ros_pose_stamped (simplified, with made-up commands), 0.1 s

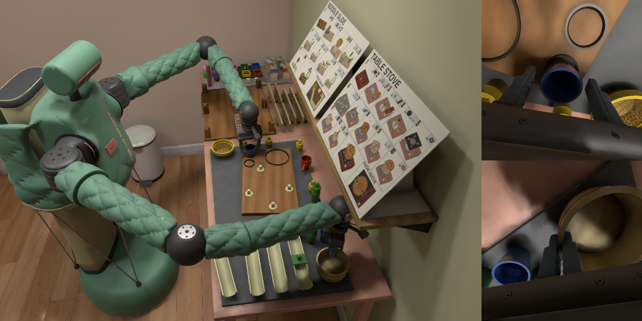R 1006 -346 52, -2 -9 -100, -17 -98 9, 5. L 688 208 64, 0 1 -100, -98 -21 0, 70. Camera 769 -1113 1155, -7 75 -66, 100 6 -4
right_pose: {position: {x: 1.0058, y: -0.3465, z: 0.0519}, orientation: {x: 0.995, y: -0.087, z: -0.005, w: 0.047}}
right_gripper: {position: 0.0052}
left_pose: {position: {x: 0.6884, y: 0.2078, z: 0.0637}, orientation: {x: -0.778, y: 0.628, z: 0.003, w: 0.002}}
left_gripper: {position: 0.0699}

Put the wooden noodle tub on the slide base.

right_pose: {position: {x: 0.9964, y: -0.3430, z: 0.0875}, orientation: {x: 0.996, y: -0.074, z: 0.019, w: 0.053}}
right_gripper: {position: 0.0000}
left_pose: {position: {x: 0.6865, y: 0.2088, z: 0.0923}, orientation: {x: -0.774, y: 0.633, z: 0.004, w: 0.002}}
